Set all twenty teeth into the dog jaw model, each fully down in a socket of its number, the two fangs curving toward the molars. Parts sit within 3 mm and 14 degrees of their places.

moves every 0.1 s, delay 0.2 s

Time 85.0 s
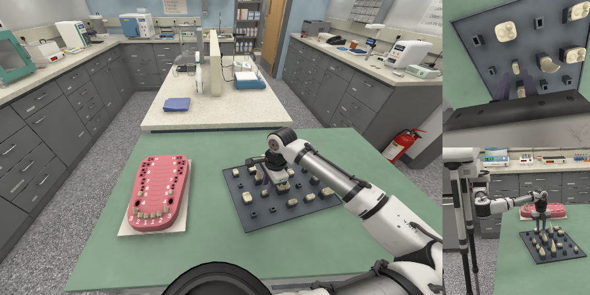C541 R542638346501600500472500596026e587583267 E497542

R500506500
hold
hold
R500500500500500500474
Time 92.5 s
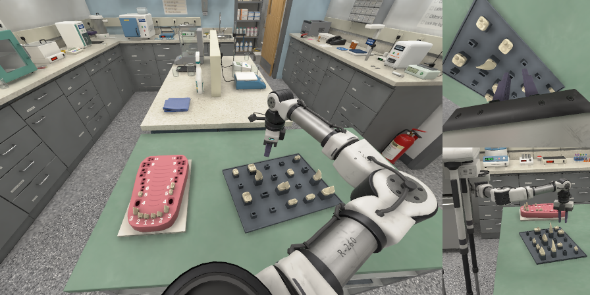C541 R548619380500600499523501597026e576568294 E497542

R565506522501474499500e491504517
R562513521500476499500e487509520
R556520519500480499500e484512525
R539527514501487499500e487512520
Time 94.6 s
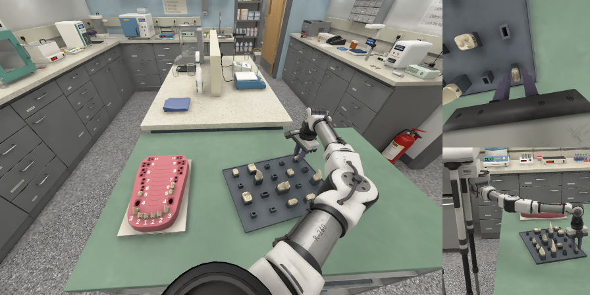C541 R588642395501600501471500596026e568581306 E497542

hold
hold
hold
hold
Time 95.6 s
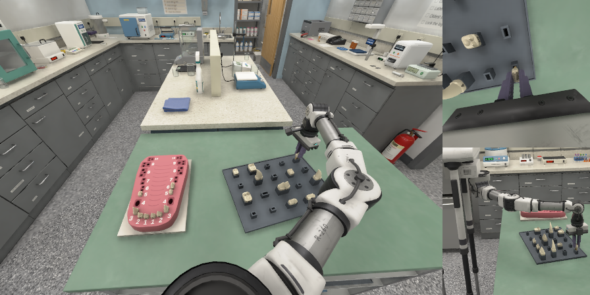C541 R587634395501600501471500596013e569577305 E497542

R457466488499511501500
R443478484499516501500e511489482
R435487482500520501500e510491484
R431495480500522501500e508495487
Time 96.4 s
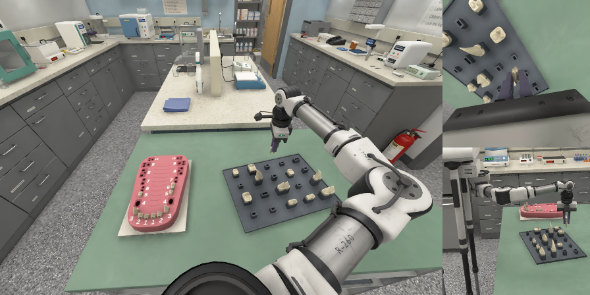C541 R549618383502600501512499599013e575568296 E497542

R431500481500523501500e491496513
R431500481500522501500e489495515
R431501481500522501500e485495520
R431500481500522501500e481492523
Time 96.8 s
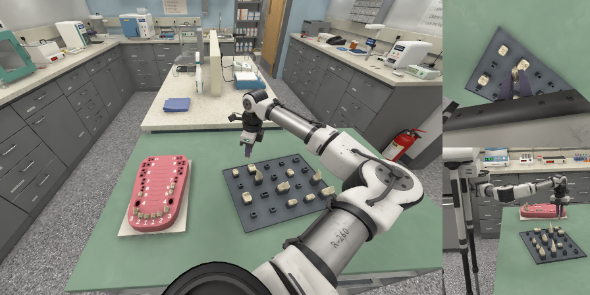C541 R518618374501600501546499589013e571565300 E497542

R431500481500522501500e477492526
R431500481499522501500e474494528
R432500481499522500500e468493531
R432500482500522500500e464491531
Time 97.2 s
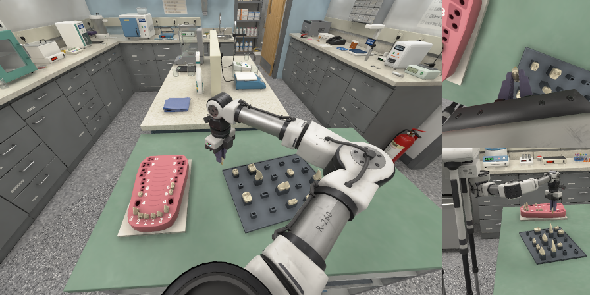C541 R493618366501600501568499573013e565563307 E497542

R432500481500522500500e461491530
R433500481500523501500e457492529
R433500481500523501500e452492528
R432501481500522501500e449493526
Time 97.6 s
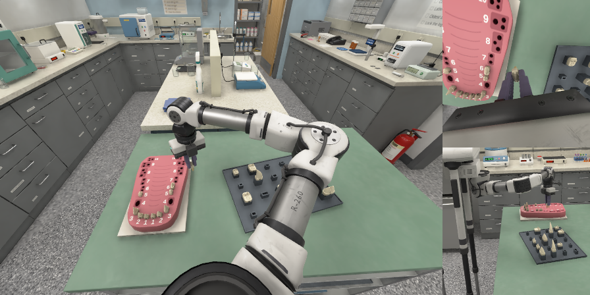C541 R466618358501600500587499549013e551559320 E497542

R433502482500521500500e445495524
R436505483500519500500e445497520
R440508484501516501500e448500516
R455514487501510501500e461504511
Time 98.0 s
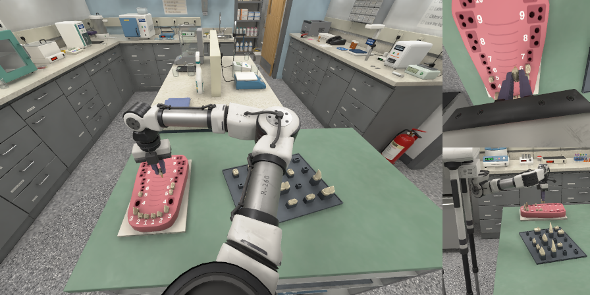C541 R438618350501600500598499521013e530556330 E497542

R471517491
R487517496
R495513499
R500507500500500500500
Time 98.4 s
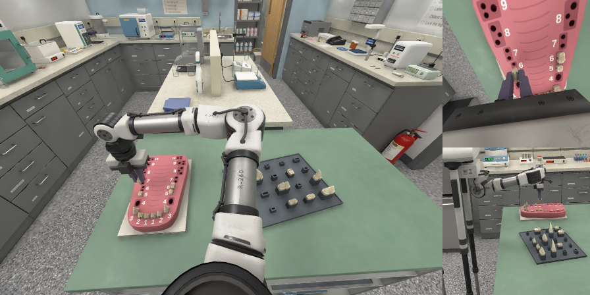C541 R421625345501600500600499509013e511558335 E497542

R500503500
hold
hold
R501506499
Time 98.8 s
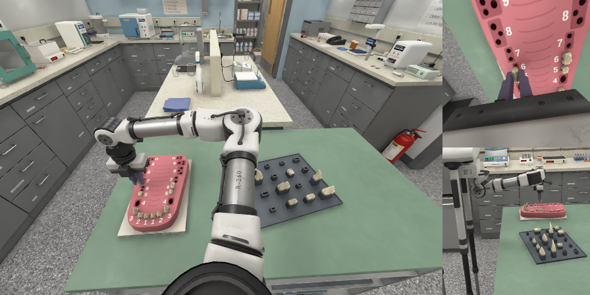C541 R421627345501600500600499509013e511559336 E497542

R501513498
R500516498
R500515499
R500513500
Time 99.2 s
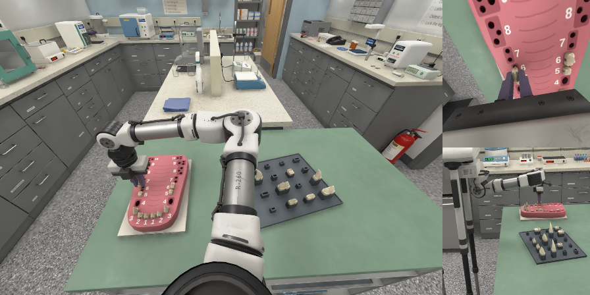C541 R421630344501600500600499509013e511561336 E497542

R500512500e500505501
R500507500e500500500
hold
hold
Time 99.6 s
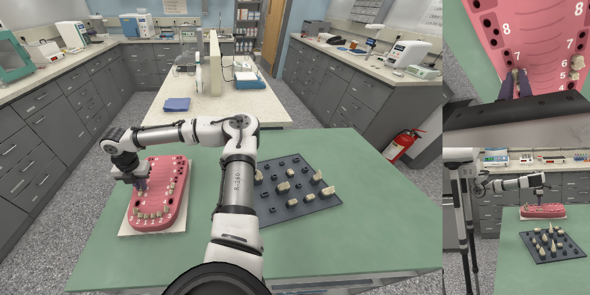C541 R421635344501600500600499509013e511563337 E497542

R500503500499500500500
hold
hold
R500503500500500500510
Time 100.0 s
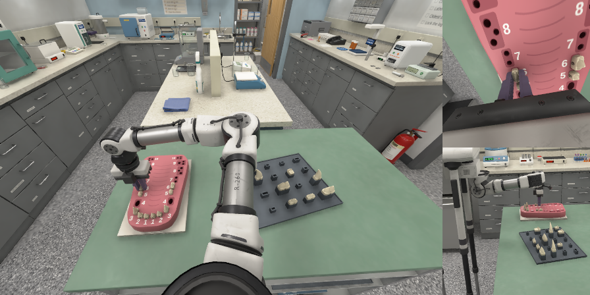C541 R421635344500600500600500509013e511563337 E497542

R500503500500500500508
hold
hold
R500500500
hold
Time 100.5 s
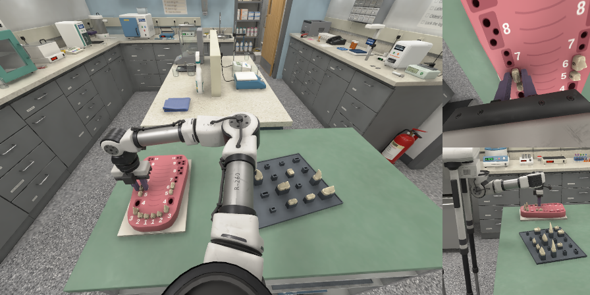C541 R421635344500600500600500509023e511563337 E497542

hold
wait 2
R500490500
R501480500
R506472500
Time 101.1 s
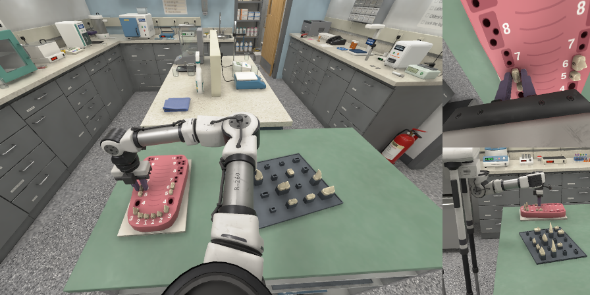C541 R421635344500600500600500509021e511563337 E497542

R515471499500498500507
R533476498500491500500e533486490
R551483496499484500500e549489484
R563490495499479500500e561495478
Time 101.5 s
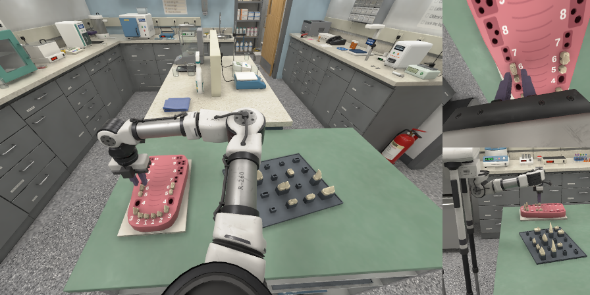C541 R425624344500600500599500511023e518558334 E497542

R567494494500476500500e563502473
R567498494500474500500e562506469
R568500495500474500500e559508464
R568500495499474500500e557509459
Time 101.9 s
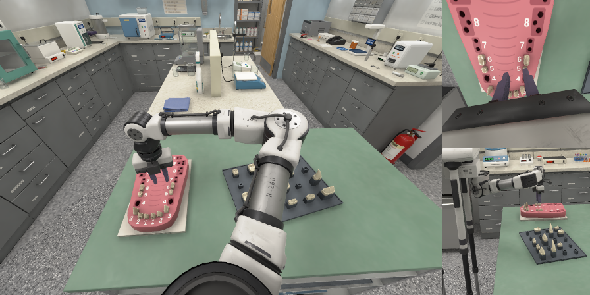C541 R447621343500600500593500536028e537557327 E497542

R568500495499473499500e554511455
R568500495500473499500e549512451
R568500495500474499500e546513447
R568500495500474500500e540512444
